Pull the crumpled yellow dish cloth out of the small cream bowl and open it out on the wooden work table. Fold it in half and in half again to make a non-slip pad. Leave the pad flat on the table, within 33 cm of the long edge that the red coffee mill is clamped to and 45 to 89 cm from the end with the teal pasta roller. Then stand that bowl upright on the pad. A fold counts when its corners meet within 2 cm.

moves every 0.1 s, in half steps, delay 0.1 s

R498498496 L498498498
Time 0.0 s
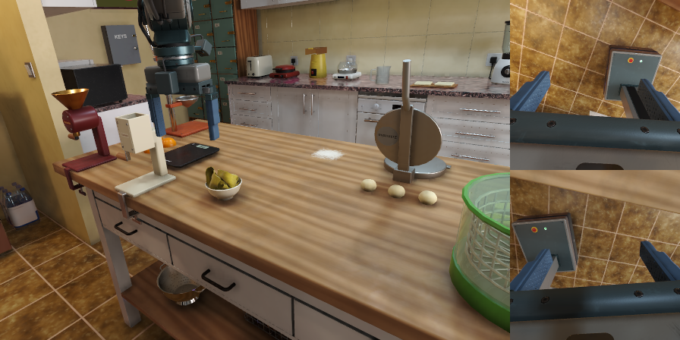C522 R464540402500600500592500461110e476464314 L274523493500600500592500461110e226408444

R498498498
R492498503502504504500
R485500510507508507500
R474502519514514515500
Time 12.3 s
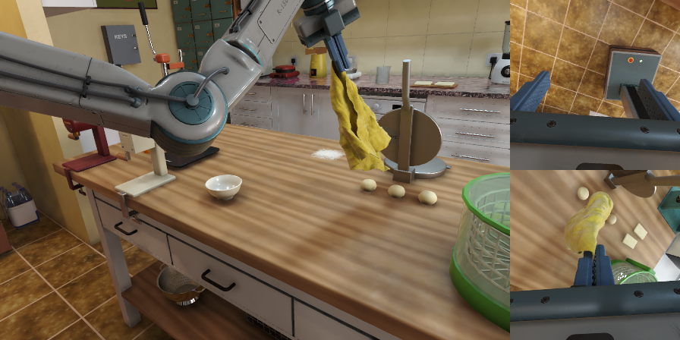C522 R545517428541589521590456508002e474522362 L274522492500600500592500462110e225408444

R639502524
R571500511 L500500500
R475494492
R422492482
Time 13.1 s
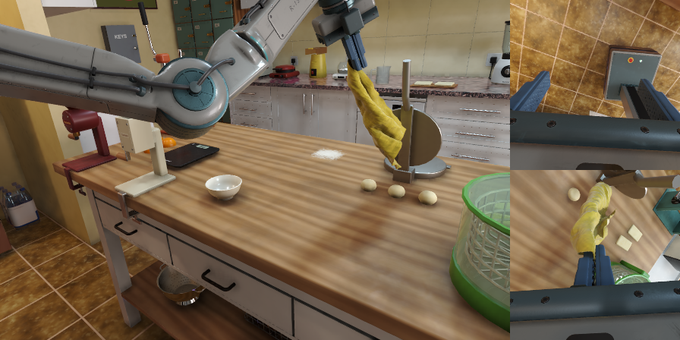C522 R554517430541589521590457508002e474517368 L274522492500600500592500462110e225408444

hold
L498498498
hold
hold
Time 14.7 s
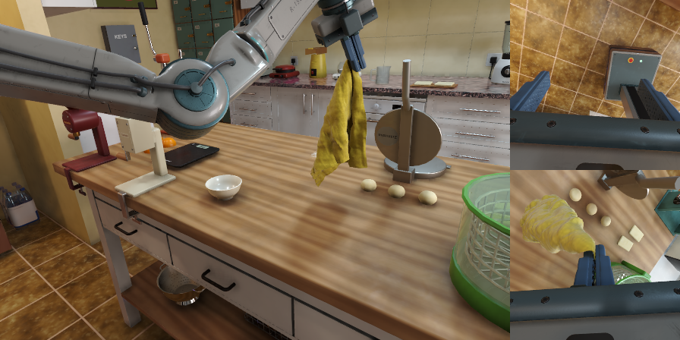C522 R554518430540589521590457508002e474517369 L274523493500600500592500461110e225408444

hold
hold
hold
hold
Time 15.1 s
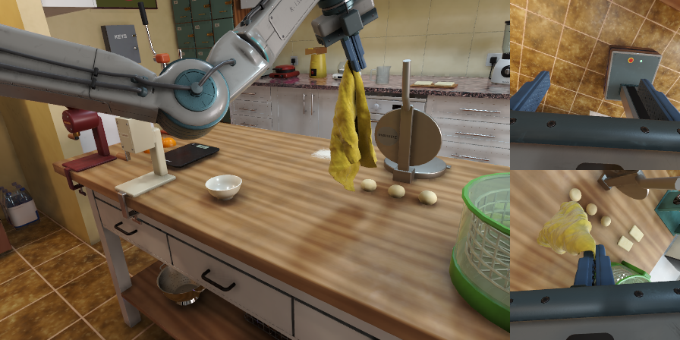C522 R554518430540589521590457508002e474517368 L274522493500600500592500461110e225408444

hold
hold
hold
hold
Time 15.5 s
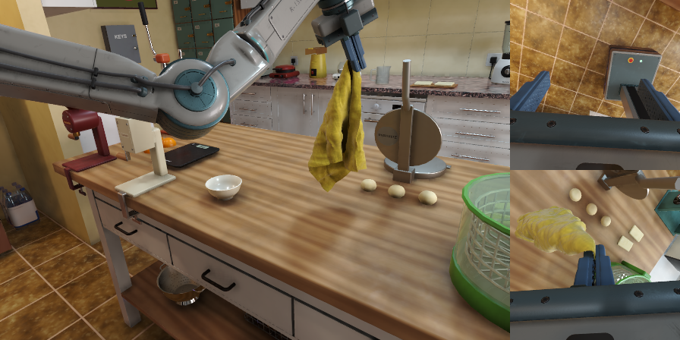C522 R554518430540589521590457508002e474517369 L274523493500600500592500461110e225408444

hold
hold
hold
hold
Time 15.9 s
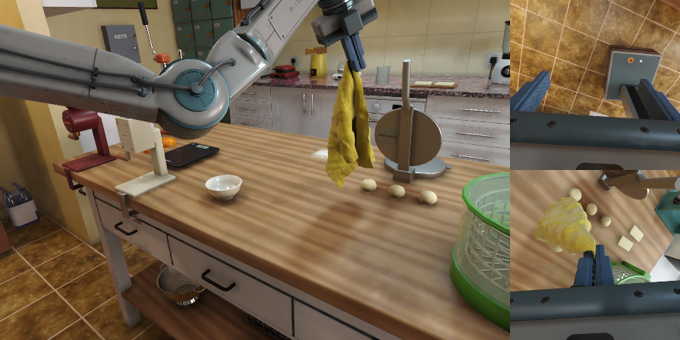C522 R554518430540589521590457508002e474517369 L274523493500600500592500461110e225408444

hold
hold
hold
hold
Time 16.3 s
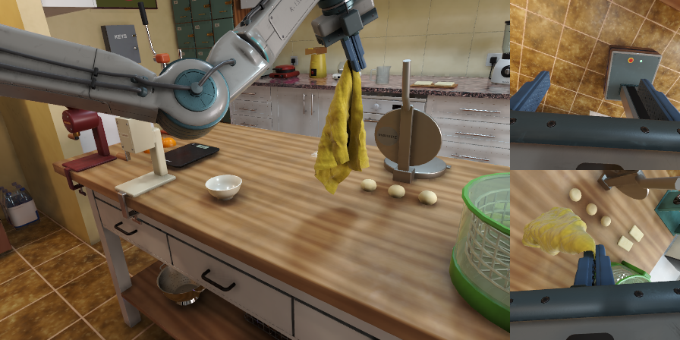C522 R554518430540589521590457508002e474517369 L274523493500600500592500461110e225408444

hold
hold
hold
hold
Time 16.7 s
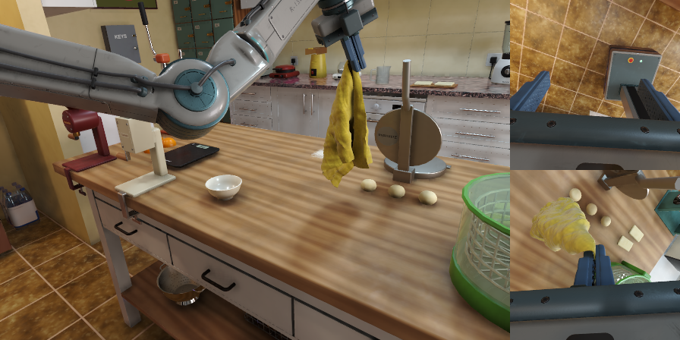C522 R554518430540589521590457508002e474517369 L274523493500600500592500461110e225408444

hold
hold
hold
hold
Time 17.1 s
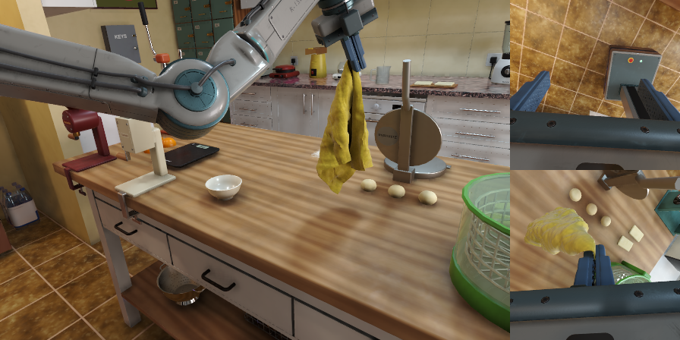C522 R554518430540589521590457508002e474517369 L274523493500600500592500461110e225408444

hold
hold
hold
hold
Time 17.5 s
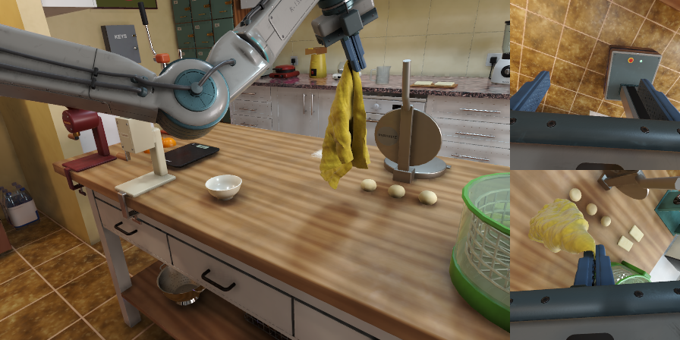C522 R554518430540589521590457508002e474517368 L274523493500600500592500461110e225408444

R498496498494488497500
R496498500487474495500
R496498502479456492500
R496498502473444491500
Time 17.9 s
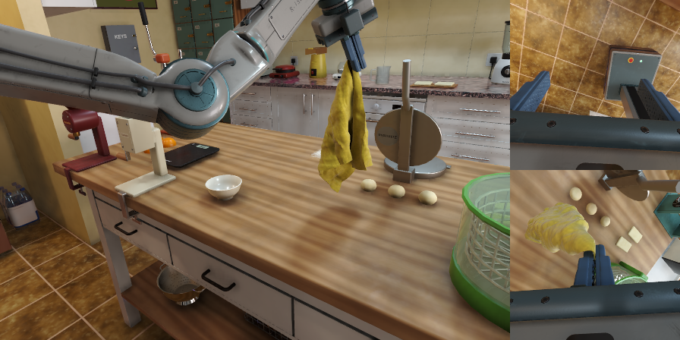C522 R554518430540589521589457514002e474517369 L274522493500600500592500461110e225408444

R498498502469436489500
R496498502467432489500
R496500502467430489500
R496500502467428489500
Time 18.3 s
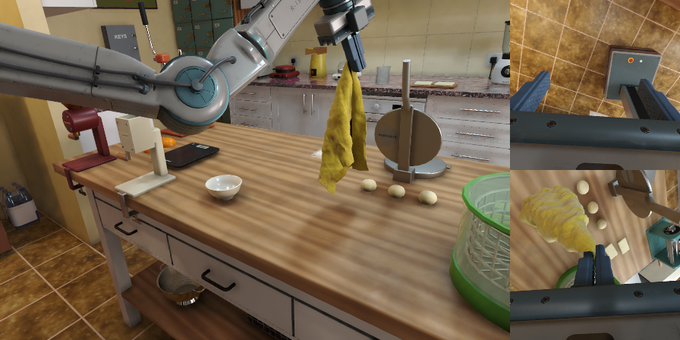C522 R554518431538590519576458549002e474516371 L274523493500600500592500461110e225408444

R498500502469428487500
R498498502471428487500
R498498502471428487500
R496498502473428487500
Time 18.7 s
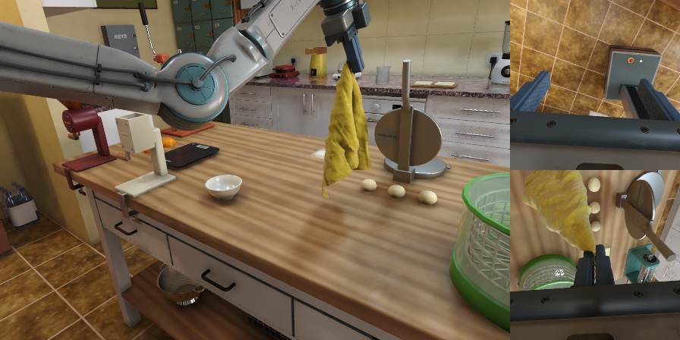C522 R554519432537591518547466581002e474515373 L274523493500600500592500461110e225408444

R496498502472428485500
R496500502472430485500
R496498502475438487500
R498498502481450490500
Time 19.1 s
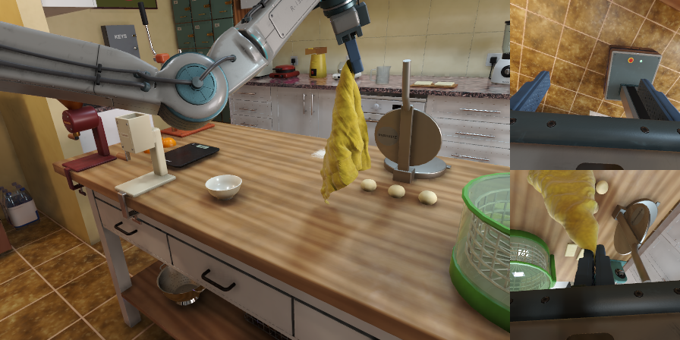C522 R554519432537591518508478597002e474516374 L274523493500600500592500461110e225408444

R498496500487468493500
R498498500494482497500
hold
R496496498
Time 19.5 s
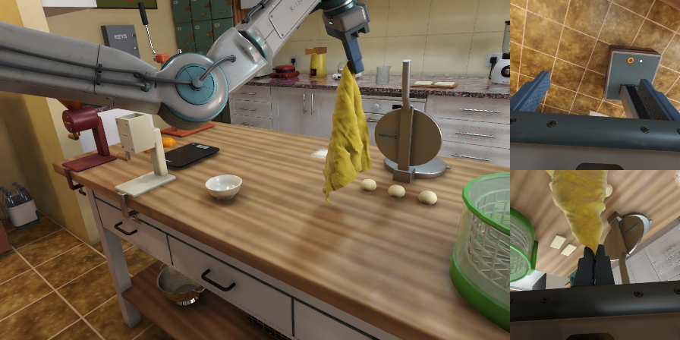C522 R554519433537591518486487598002e473516374 L274523493500600500592500461110e225408444

hold
hold
hold
hold
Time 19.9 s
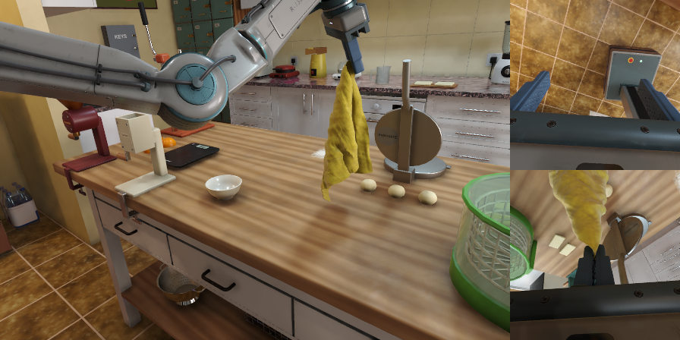C522 R554519433537591518484487598002e473516374 L274523493500600500592500461110e225408444

hold
R512496497495496507500
R524498496489490513500
R522510496486482516500
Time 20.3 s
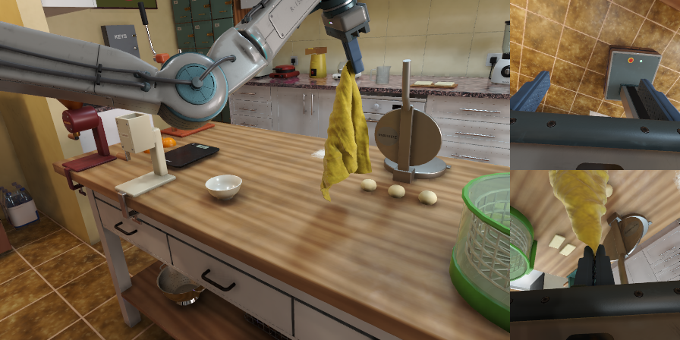C522 R554519433536592518484487598002e473515375 L274523493500600500592500461110e225408444

R508526497485478512500
R479546494490478501500
R451562491495480492500
R424574488499482492500
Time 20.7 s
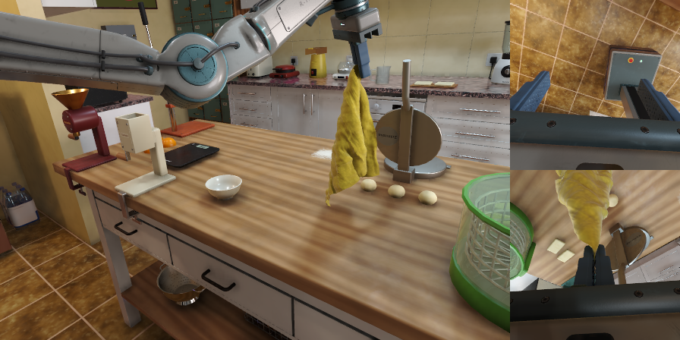C522 R557523433528595514475493597002e473510380 L274523493500600500592500461110e225408444

R408582487498484498500
R400586490497486506500
R396590490493486511500
R395592493491488513500
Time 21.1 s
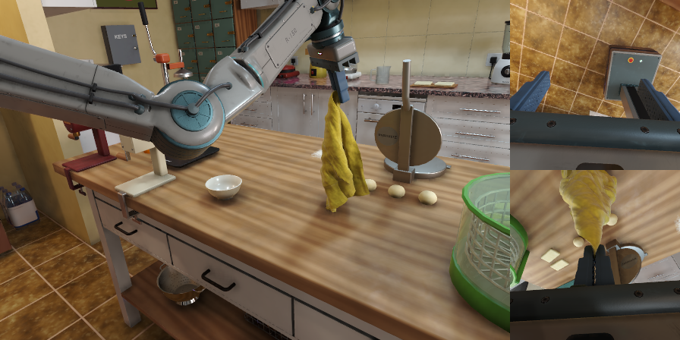C522 R544536431529594515466496594002e471526366 L274522492500600500592500461110e225408444

R393592493491488513500
R393592491491488515500
R394592489491488515500
R394592489491488515500
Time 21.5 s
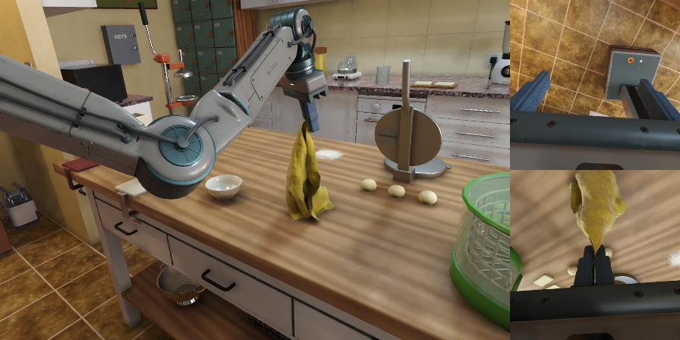C522 R528551430522597512460498592002e468536356 L274523493500600500592500461110e225408444

R395590491491488513500
R396590490491488513500
R396590490491486513500
R396592490491486515500
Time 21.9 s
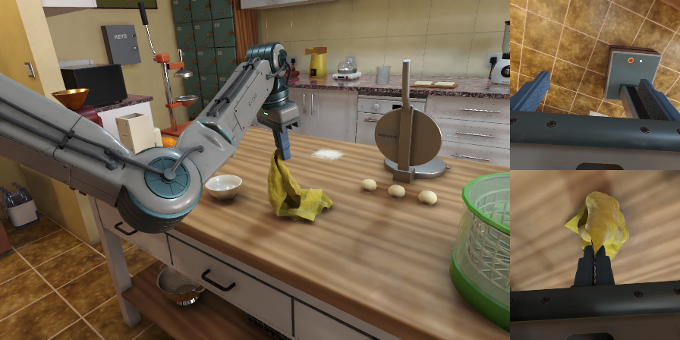C522 R511567429515599509454499589002e463545350 L274522492500600500592500461110e225408444

R396590488491488513500
R396590488491488513500
R398588488491488513500
R402582490491488513500
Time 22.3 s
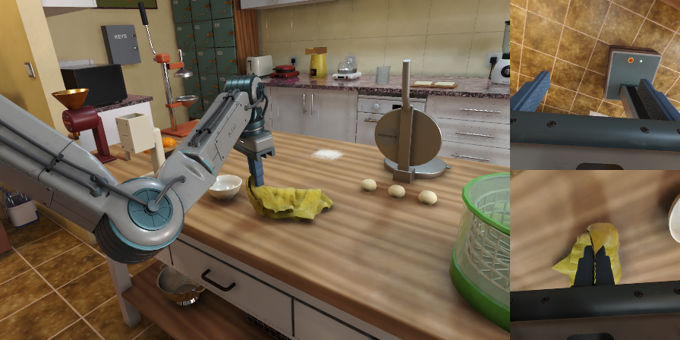C522 R495582427507600504448500585002e455554346 L274523493500600500592500461110e225408444

R411576491493488511500
R421564492495490507500
R429554493498492504500
R439542494500494502500
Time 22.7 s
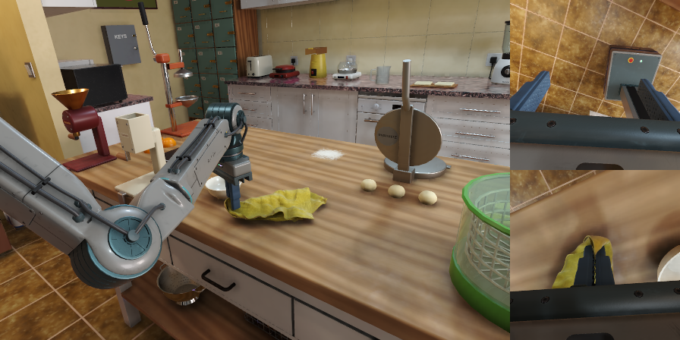C522 R480595426500600500442500582002e446563345 L274523493500600500592500461110e225408444

R451534495500494500500
R469520495500496500500
hold
hold
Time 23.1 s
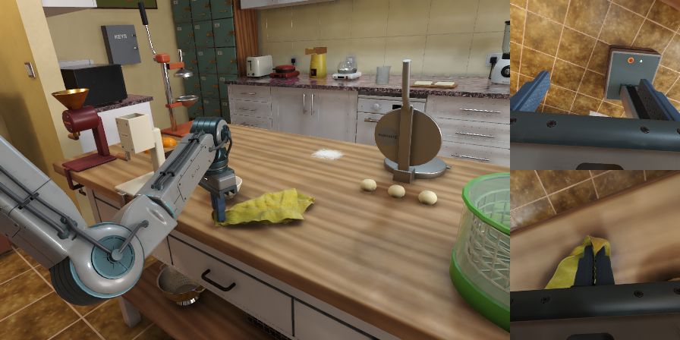C522 R471601425500600500440500580002e440567343 L274523493500600500592500461110e225408444

hold
hold
hold
R500500498500500500528
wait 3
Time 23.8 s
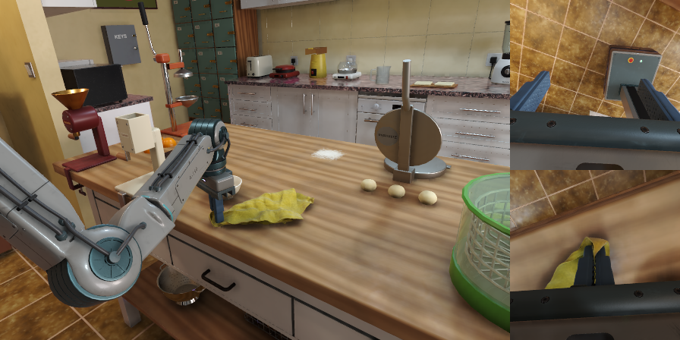C522 R471602425500600500440500580002e439568343 L274523493500600500592500461110e225408444

hold
hold
hold
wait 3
R500492500
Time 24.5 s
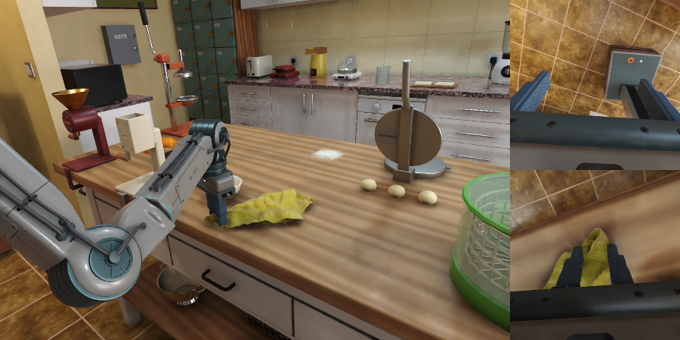C522 R471602425500600500440500580030e439568343 L274523493500600500592500461110e225408444

R500480498
R502464500
R514446503502504500500
R533430509502506498500
